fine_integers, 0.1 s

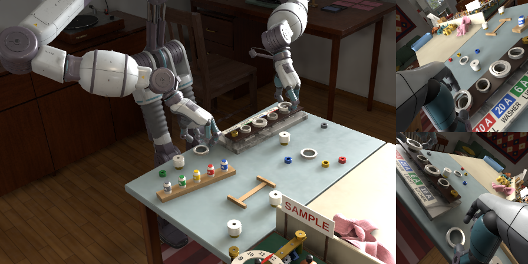R 464 -260 818, 1 0 -100, 94 34 1, 35, tips 23 20 140, 23 96 141, 9 54 93. L 551 94 845, 0 -1 -100, -94 34 -1, 30, tips 23 -23 136, 24 -92 137, 9 -56 79. Base. Camera 1504 -1176 1673, -65 57 -51, 68 73 -6
46445,-25983,81787,18045,25618,116,3510,2280,1972,13974,2309,9632,14148,870,5413,9255,55106,9434,84487,17990,-25736,113,3042,2319,-2337,13627,2413,-9229,13708,882,-5609,7869,0,0,0

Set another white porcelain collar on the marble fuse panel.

46442,-25986,81773,18046,25620,113,3531,2278,1955,14052,2322,9615,14183,871,5408,9260,55106,9434,83987,17989,-25737,117,1496,2359,-2767,13593,2456,-8843,13640,884,-5619,7871,1,7,1
